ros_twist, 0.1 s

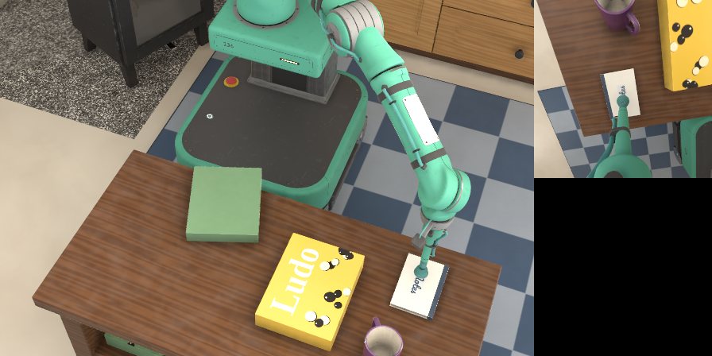R 534 576 60, 0 0 -100, -2 -100 0, 40. Camera 1569 623 1582, -59 -24 -77, -38 93 0

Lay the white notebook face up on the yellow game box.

twist: {linear: {x: 0.002, y: 0.000, z: -0.031}, angular: {x: 0.00, y: 0.00, z: 0.00}}
gripper: {position: 0.040}
